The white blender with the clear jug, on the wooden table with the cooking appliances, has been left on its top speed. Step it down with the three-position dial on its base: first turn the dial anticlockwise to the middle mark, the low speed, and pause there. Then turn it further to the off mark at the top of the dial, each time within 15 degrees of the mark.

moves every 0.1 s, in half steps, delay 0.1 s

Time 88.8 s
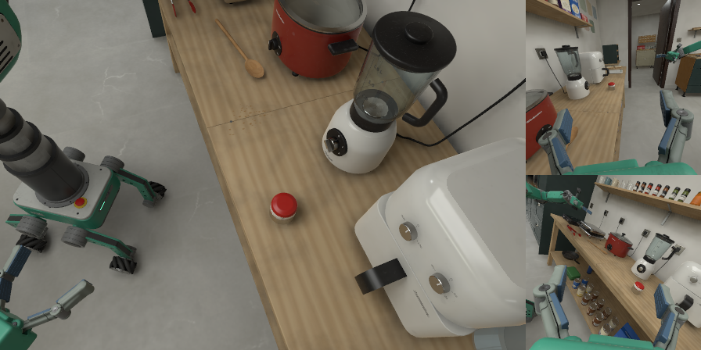C562 R433627277544507590588477459116e332591239 L442616448551507414415486449116e357638551

R497496501 L497498501
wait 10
B505499508
B515498523
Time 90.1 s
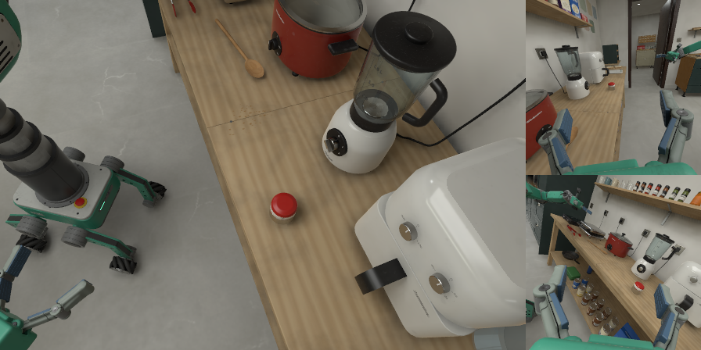C562 R433627277544507590588477459116e332591239 L442616448551507414415486449116e357638551

L503498499 B527497540
B536497553
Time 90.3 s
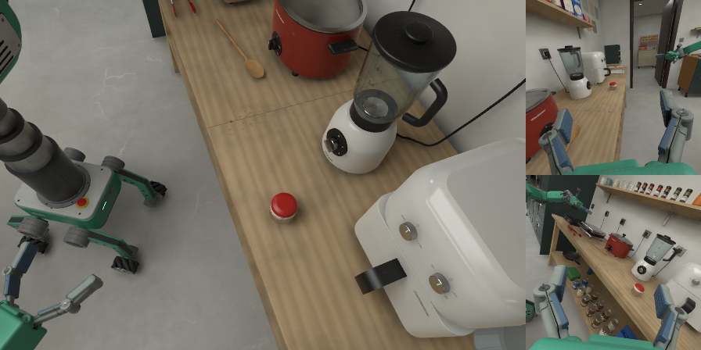C562 R442627281540507592590477463116e348591238 L442616452555507417418487445116e353638551

B540497560
B539497559
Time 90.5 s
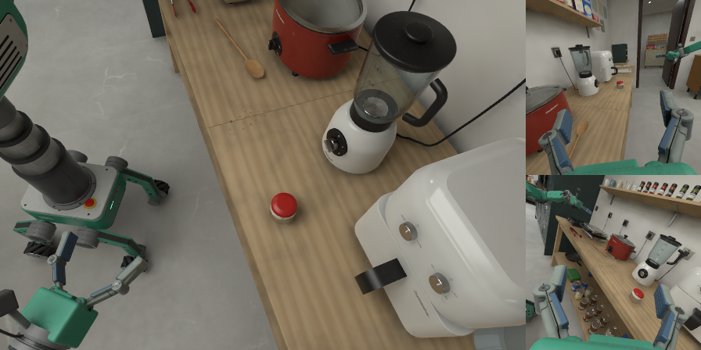C562 R460627288532507595593477471116e370591238 L446616459562507422423486438116e347638550

B533498550
B523498536
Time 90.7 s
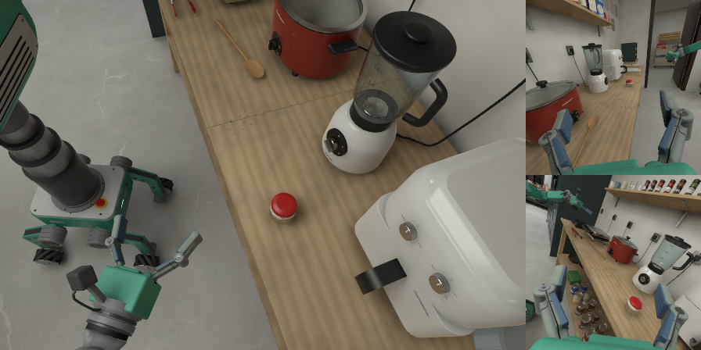C562 R476627298523507597595477479116e388591240 L448616467568507427428486432116e341638549

B511499518
hold
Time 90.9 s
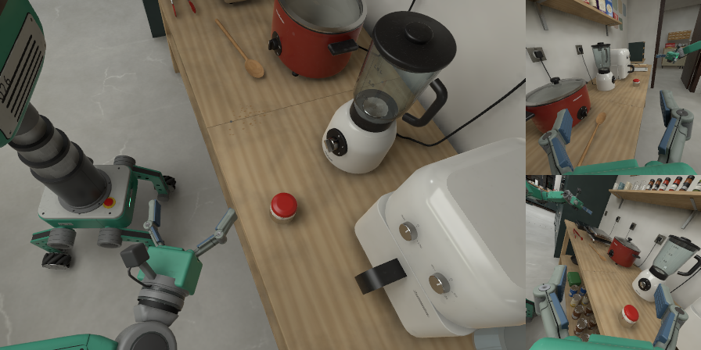C562 R484627304519507598596477483116e396591241 L448616471571507430431486429116e339638549

hold
hold
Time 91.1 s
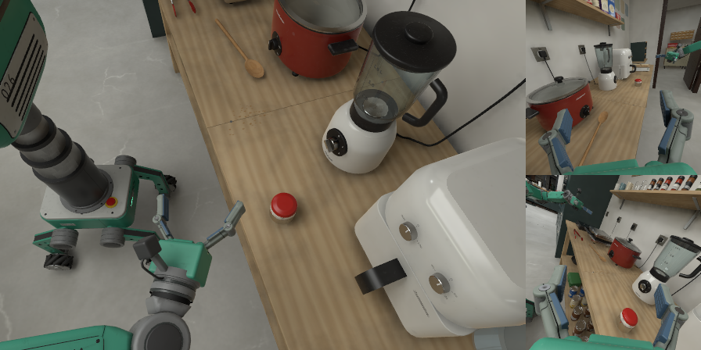C562 R484627304518507598596477484116e396591241 L448616471571507430431486428116e339638549

hold
hold
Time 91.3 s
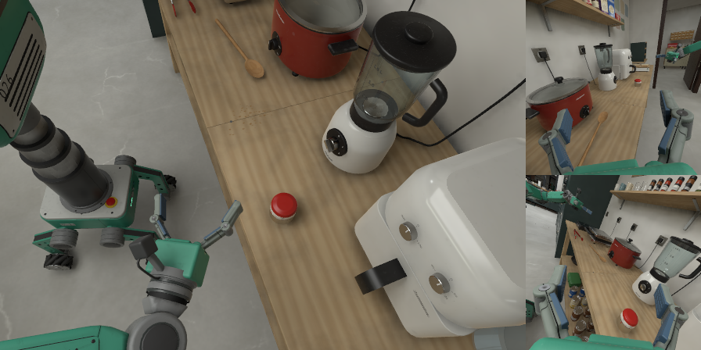C562 R484627304519507598596477483116e396591241 L447616471571507430431487428116e339638549

hold
hold
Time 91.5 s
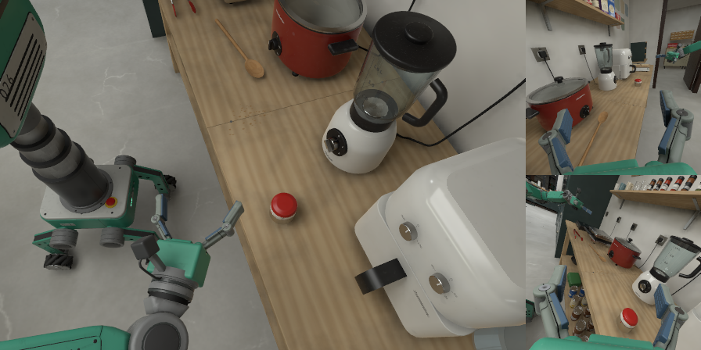C562 R484627304519507598596477483116e396591241 L448616471571507430431486428116e339638549

hold
hold
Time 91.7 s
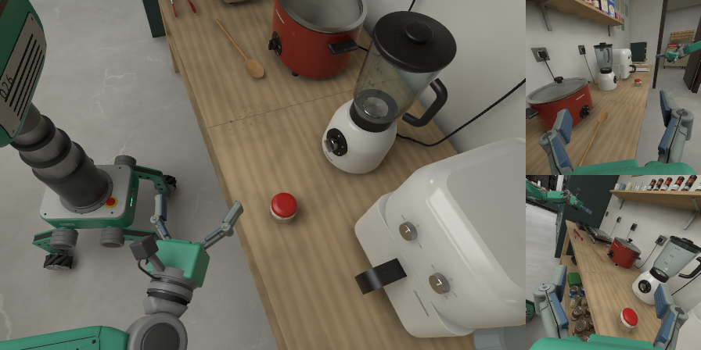C562 R484627304519507598596477483116e396591241 L448616471571507430431486428116e339638549

hold
hold
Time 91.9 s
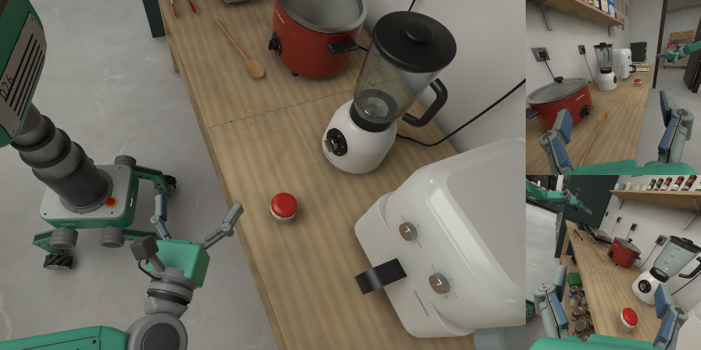C562 R484627304519507598596477483116e396591241 L448616471571507430431486428116e339638549

hold
hold
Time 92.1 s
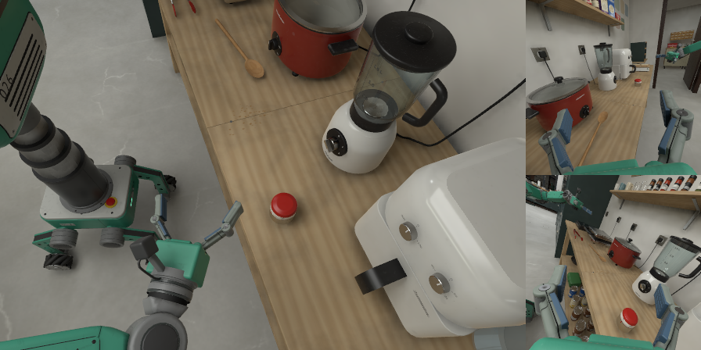C562 R484627304519507598596477483116e396591241 L448616471571507430431486429116e339638549

hold
hold
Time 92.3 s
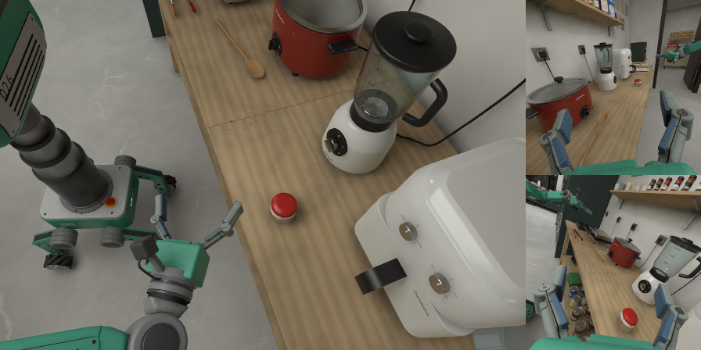C562 R484627304519507598596477483116e396591241 L448616471571507430431486429116e339638549

hold
hold
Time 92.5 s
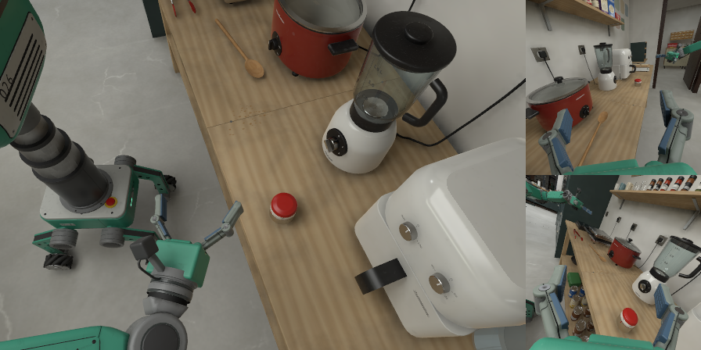C562 R484627304519507598596477483116e396591241 L448616471571507430431486429116e339638549

hold
hold
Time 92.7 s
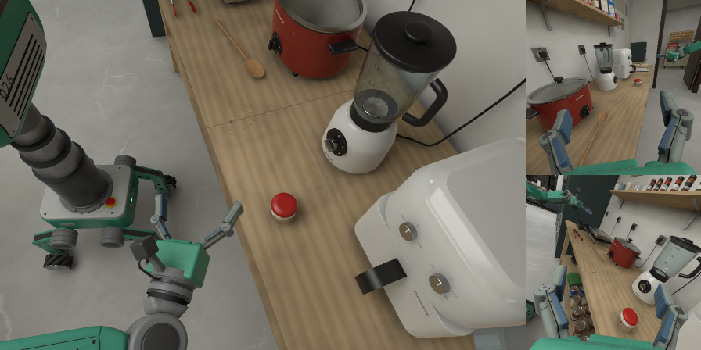C562 R484627304519507598596477483116e396591241 L448616471571507430431486429116e339638549

hold
hold
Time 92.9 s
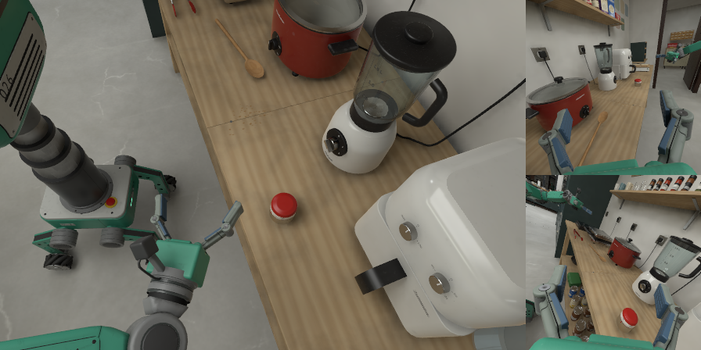C562 R484627304519507598596477483116e396591241 L448616471571507430431486429116e339638549

hold
hold
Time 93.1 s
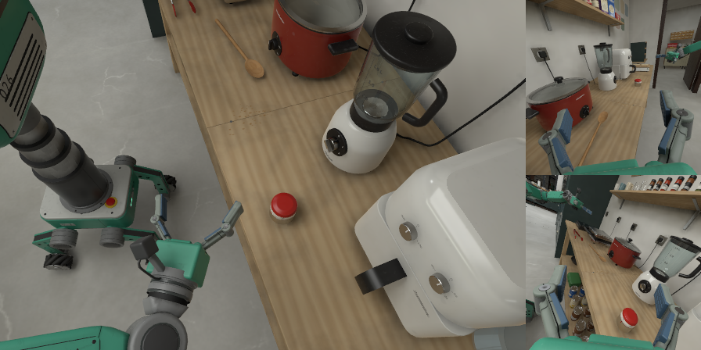C562 R484627304519507598596477483116e396591241 L448616471571507430431486429116e339638549

hold
hold
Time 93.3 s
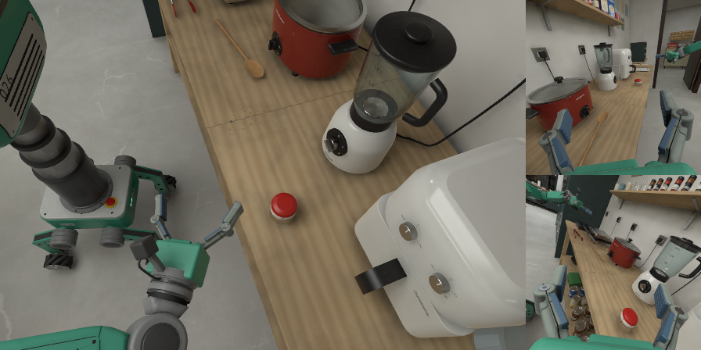C562 R484627304519507598596477483116e396591241 L448616471571507430431486429116e339638549

R514500513501506507495
R532502527503514514487
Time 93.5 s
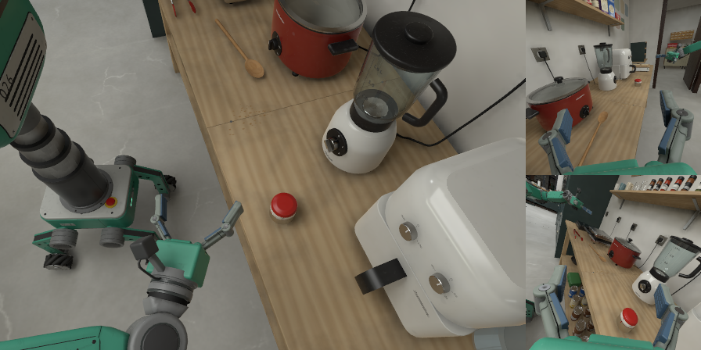C562 R484627304519507598596478483116e396590242 L448616471571507430431487429116e339638549

R548504540503520519500
R558504547504524521478
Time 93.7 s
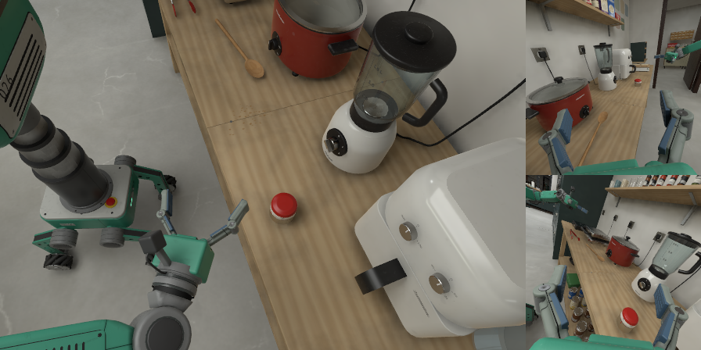C562 R489628308525507597596484477116e399589244 L448616471571507430431487428116e339638549

R563508551504526526500
R563512551504526526478
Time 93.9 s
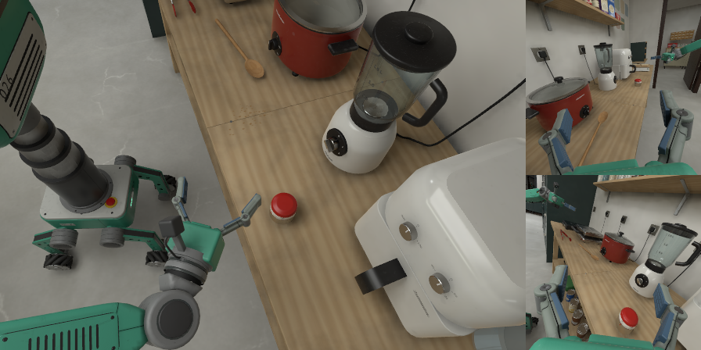C562 R496629313532508594595493468097e404588247 L448616471571507430431487428116e339638549

R562514548504526526500
R560516547504526526492
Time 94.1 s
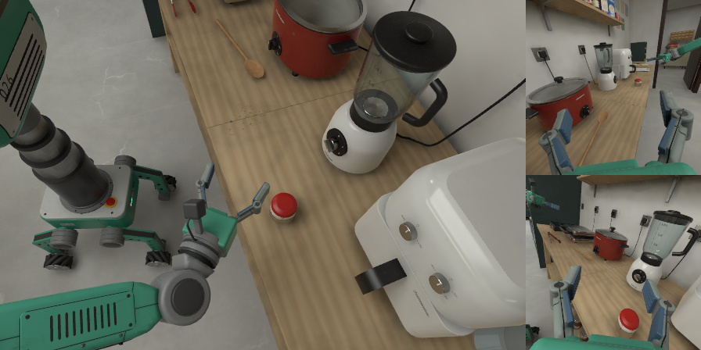C562 R503630319540511591592502460085e408587251 L448616471571507430431486428116e339638549

R560520547504526526500
R560524547505528524491
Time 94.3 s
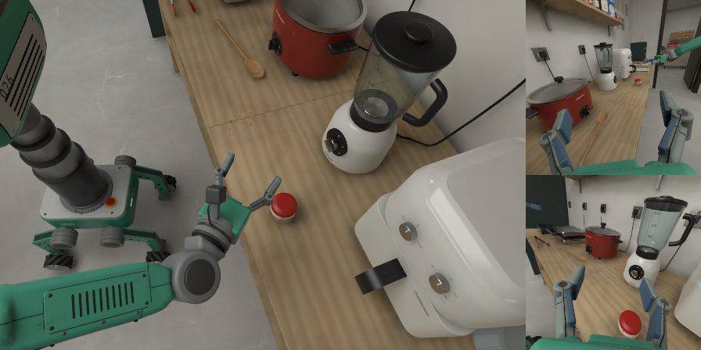C562 R509633324547514587587512452078e413586256 L448616471571507430431486428116e339638549

R561528546505528524500
R557530544504526526495
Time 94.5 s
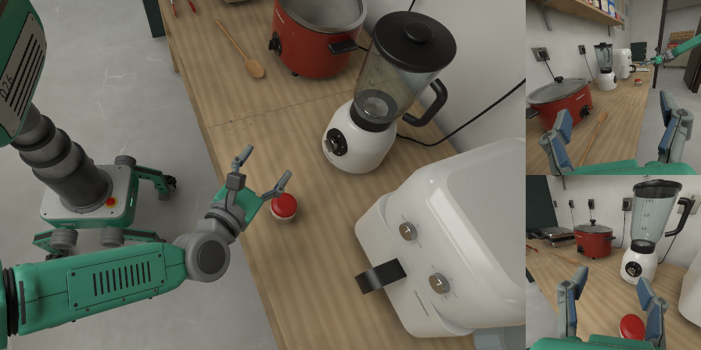C562 R516636329554517583580520444069e417587260 L448616472571507430431486428116e339638549

R555532543504526526500
R555534543505528524500
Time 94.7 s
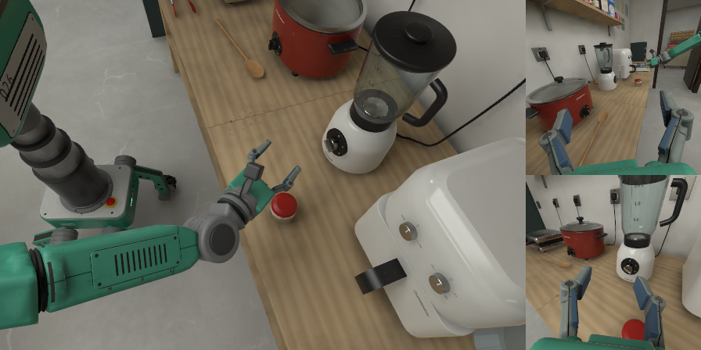C562 R522640334559521578572529437064e422588265 L448616472571507430431486428116e339638549

R554540541504528526500
R553542538504526526500
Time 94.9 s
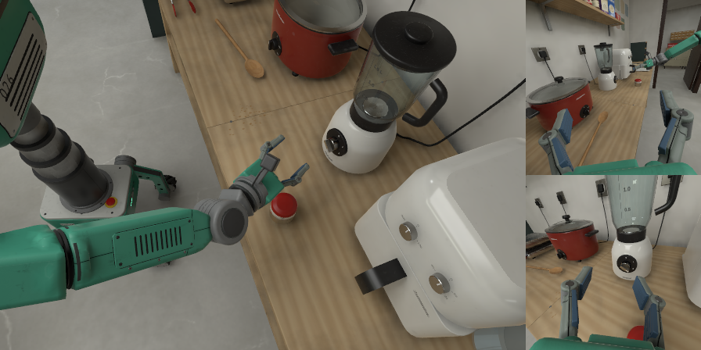C562 R529644339564525572563536431064e427590270 L448616472571507430431486428116e339638549

R548540536505524524500
R543538531504524521500
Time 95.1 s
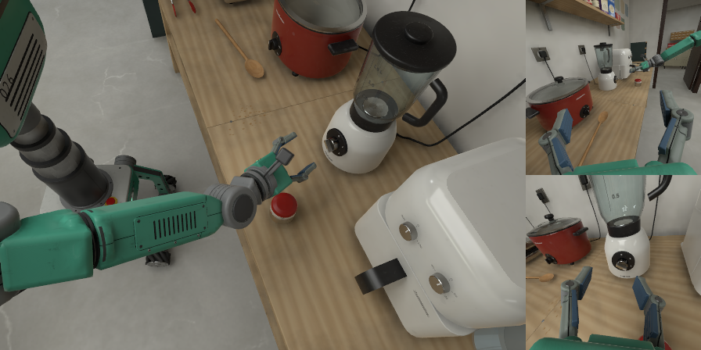C562 R534649344568531567553543427064e431593275 L448616472571507430431486428116e339638549

R533530525504520517500
R523522517502514512500e523516534
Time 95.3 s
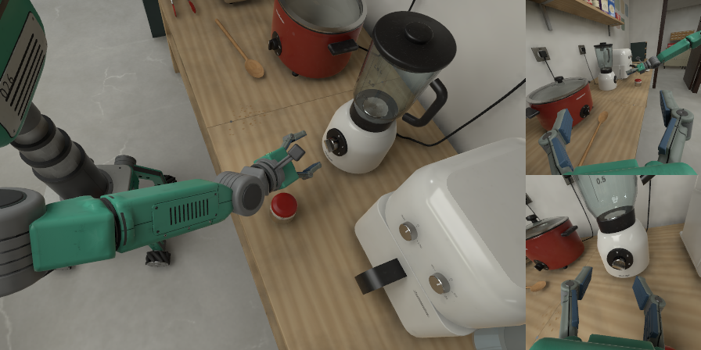C562 R539653347570536562543548423064e434595279 L448616472571507430431486428116e339638549

R510510507501508507500e514506523
R502500501e506502511
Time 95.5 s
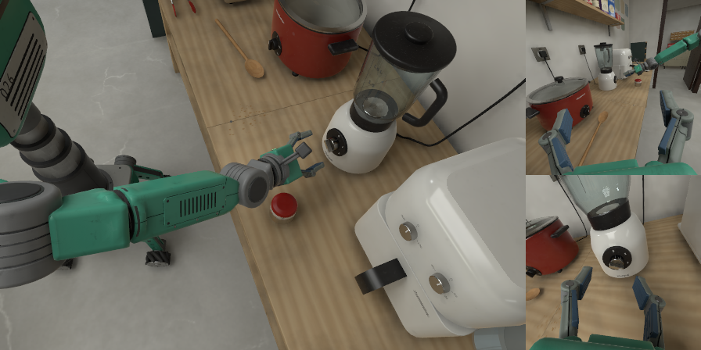C562 R541655349571538559539549422064e435596280 L448616472571507430431486428116e339638549

Re504502506
hold
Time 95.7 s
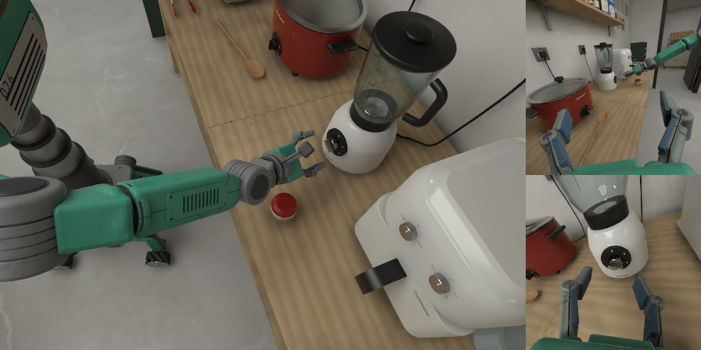C562 R541656349572538558537550422064e436596281 L448616472571507430431486429116e339638549

hold
hold
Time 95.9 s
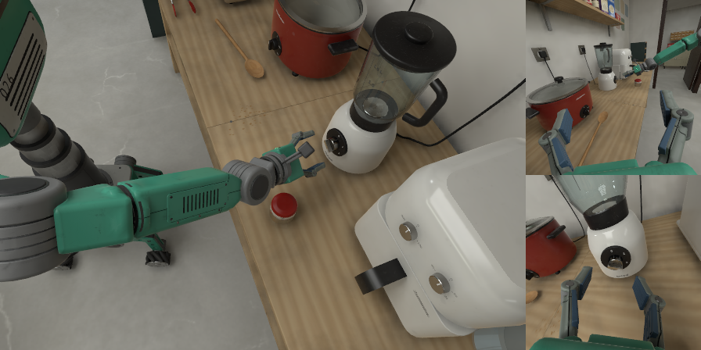C562 R541656349572538558537550422064e436596281 L448616472571507430431486429116e339638549

R496496498
R494494498
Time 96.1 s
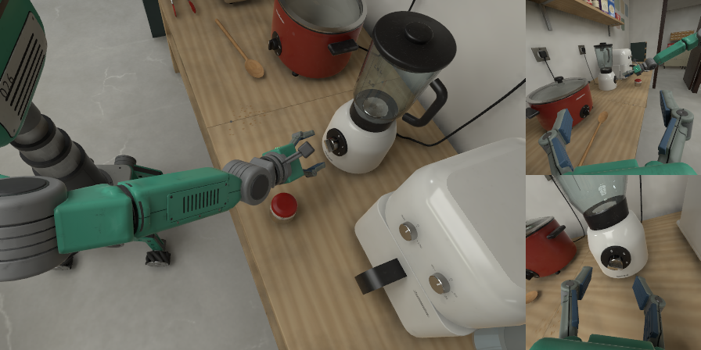C562 R541656349572538558537550422064e436596281 L448616472571507430431486429116e339638549

hold
hold
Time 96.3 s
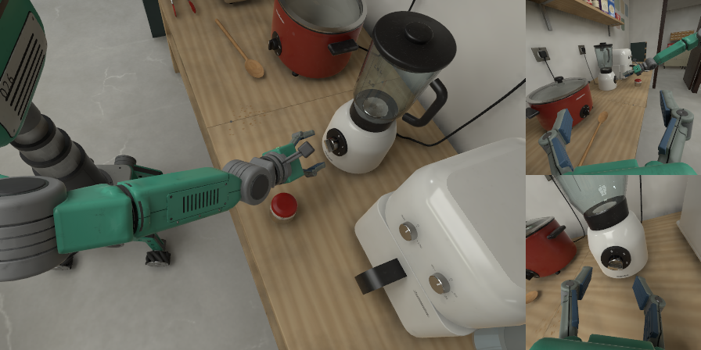C562 R541655349572538558537550422064e435595281 L448616472571507430431486429116e339638549

hold
hold
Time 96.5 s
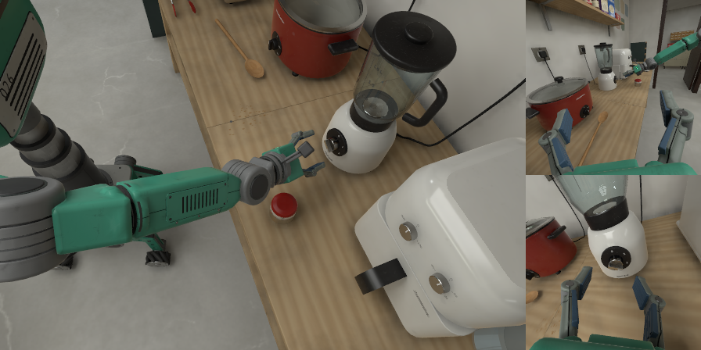C562 R541655349572538558537550422064e435595281 L448616472571507430431486429116e339638549

hold
hold
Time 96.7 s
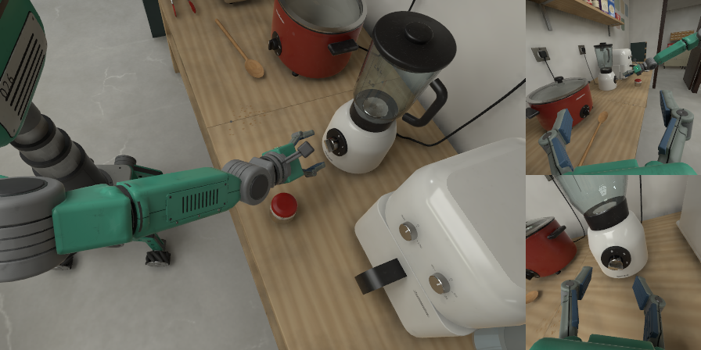C562 R541655349572538558537550422064e435595281 L448616472571507430431486429116e339638549

hold
hold
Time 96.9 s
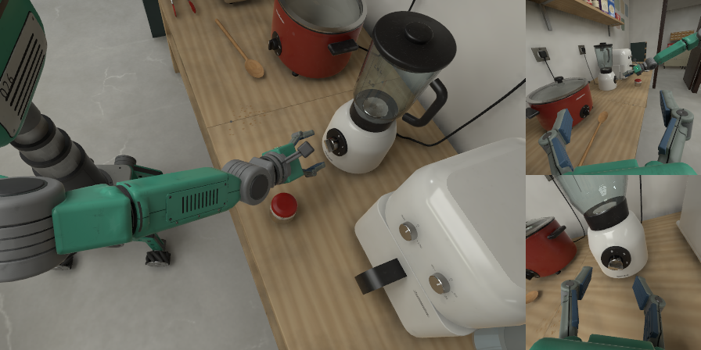C562 R541655349572538558537550422064e435595281 L448616472571507430431486429116e339638549

hold
hold
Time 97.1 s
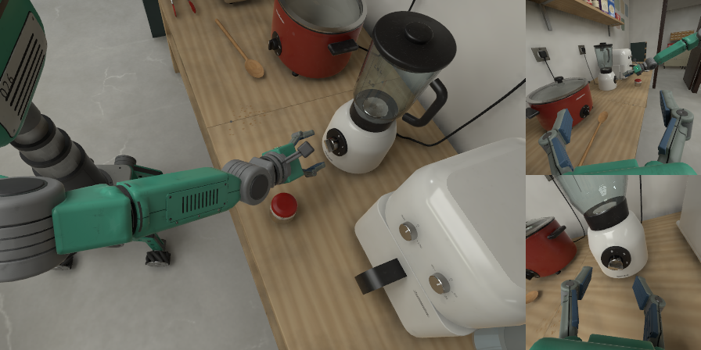C562 R541655349572538558537550422064e435595281 L448616472571507430431486429116e339638549

hold
hold
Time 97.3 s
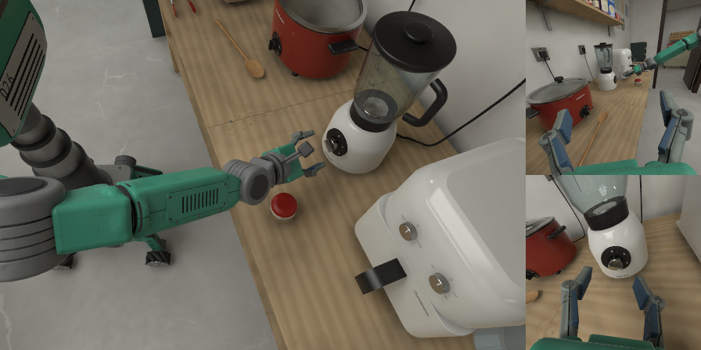C562 R541655349572538558537550422064e435595281 L448616472571507430431486429116e339638549

hold
hold
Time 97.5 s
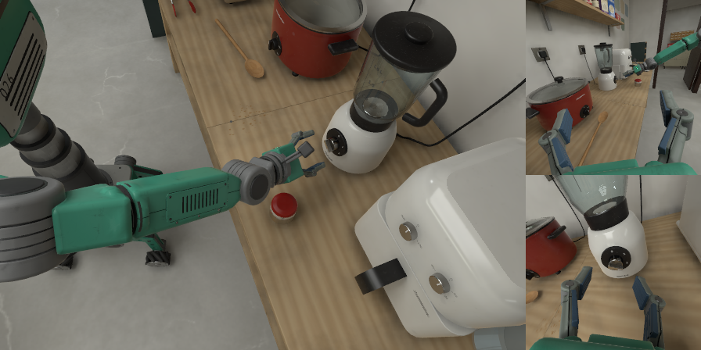C562 R541655349572538558537550422064e435595281 L448616472571507430431486429116e339638549

hold
hold
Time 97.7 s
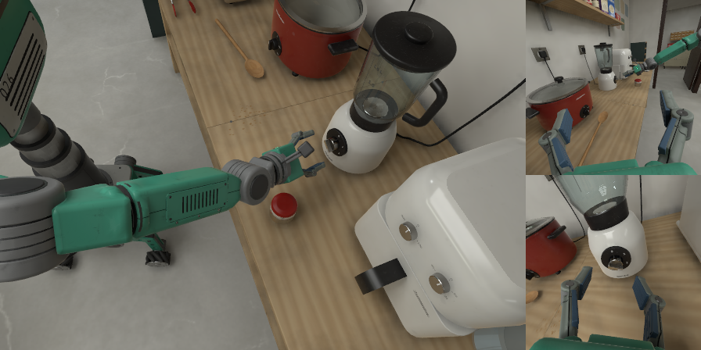C562 R541655349572538558537550422064e435595281 L448616472571507430431486429116e339638549

hold
hold
